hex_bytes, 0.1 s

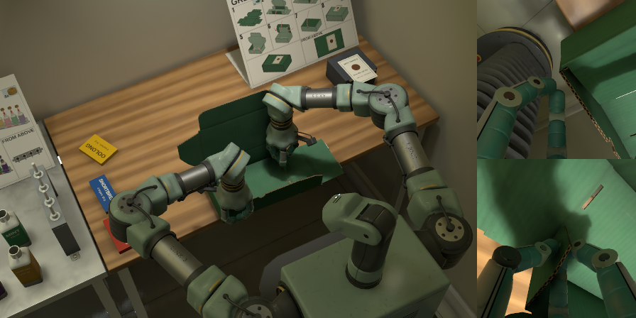R 71 1419 1059, 5 100 -7, -86 0 -52, 0, tips 0 -5 145, 4 7 146, -5 6 145. L -66 1405 861, 0 100 -2, -37 2 93, 72, tips 0 116 124, 8 -4 147, -7 -3 147. Base. Camera 2262, -3 80 60, 100 4 0

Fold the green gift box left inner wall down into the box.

8008097F9808806802B298008008008008008008008008008727DB7FF81080F9257D7800800800800800800800800800800800800
